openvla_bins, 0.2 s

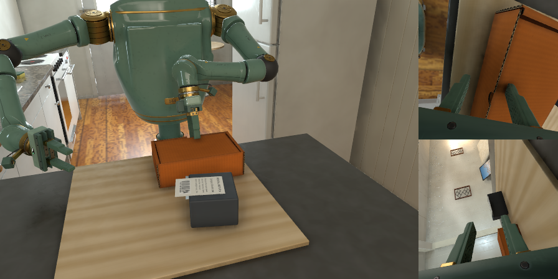R -369 53 854, 86 29 -41, -7 88 47, 40. L -47 -16 1057, 13 99 9, 25 5 -97, 56. Base. Camera 509, -3 -91 -42

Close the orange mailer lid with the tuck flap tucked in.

128 128 128 128 128 128 93 128 127 128 128 128 127 128 128 128 128
